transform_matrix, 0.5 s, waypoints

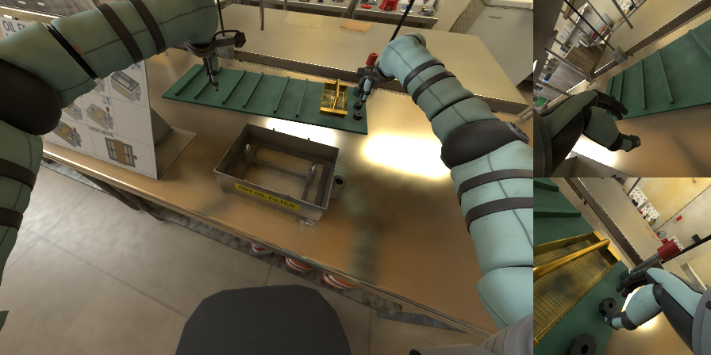R 747 -386 924, 0 0 -100, 96 -29 0, 39, tips 13 13 104, 21 65 105, 5 66 105. L 698 105 1019, 1 0 -100, -96 -27 -1, 40, tips 13 -13 105, 20 -65 105, 5 -66 105. Base. Camera 182 -6 1286, 56 -5 -83, -6 -100 1
right matrix: 0.292 0.956 -0.002 0.747 0.956 -0.292 -0.002 -0.386 -0.002 -0.001 -1.000 0.924; gripper: 0.039; thumb: 0.013 0.013 0.104; index: 0.021 0.065 0.105; middle: 0.005 0.066 0.105
left matrix: 0.269 -0.963 0.005 0.698 -0.963 -0.269 0.003 0.105 -0.001 -0.006 -1.000 1.019; gripper: 0.040; thumb: 0.013 -0.013 0.105; index: 0.020 -0.065 0.105; middle: 0.005 -0.066 0.105
base: 0.000 0.000 0.000

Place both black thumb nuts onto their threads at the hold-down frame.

right matrix: 0.290 0.957 -0.003 0.746 0.957 -0.290 0.001 -0.386 0.001 -0.003 -1.000 0.905; gripper: 0.029; thumb: 0.013 0.018 0.104; index: 0.020 0.060 0.105; middle: 0.005 0.061 0.105
left matrix: 0.269 -0.963 0.001 0.698 -0.963 -0.269 0.008 0.105 -0.007 -0.004 -1.000 1.019; gripper: 0.039; middle: 0.005 -0.065 0.105
base: 0.001 0.000 0.000
